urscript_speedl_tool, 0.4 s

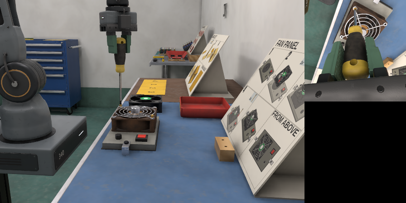R -97 56 836, 1 100 -2, 84 0 55, 31. Base. Camera 288, 0 25 97, 100 -1 0

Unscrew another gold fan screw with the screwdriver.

speedl(in_tool([-0.001, 0.000, -0.014, 0.00, 0.00, -0.14]), a=5)
rq_move(196)
set_base([0.000, 0.000, 0.000])
